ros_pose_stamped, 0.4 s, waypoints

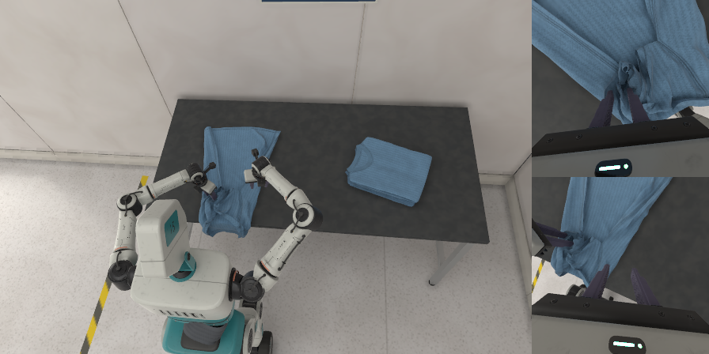R 545 -185 981, 21 17 -96, 26 -96 -11, 51. L 557 70 830, 9 -5 -99, -50 -86 0, 32. Base. Camera -326 -461 2553, 50 14 -86, 11 -99 -9
right_pose: {position: {x: 0.5454, y: -0.1846, z: 0.9809}, orientation: {x: -0.983, y: -0.122, z: -0.114, w: 0.071}}
right_gripper: {position: 0.0510}
left_pose: {position: {x: 0.5571, y: 0.0701, z: 0.8303}, orientation: {x: 0.964, y: -0.261, z: 0.050, w: 0.014}}
left_gripper: {position: 0.0321}
base: {forward: 0.0000, left: 0.0000, turn_left: 0.000}

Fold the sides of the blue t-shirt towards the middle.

left_pose: {position: {x: 0.5537, y: 0.0677, z: 0.8411}, orientation: {x: 0.964, y: -0.262, z: 0.050, w: 0.014}}
left_gripper: {position: 0.0261}
base: {forward: -0.0002, left: 0.0000, turn_left: 0.000}
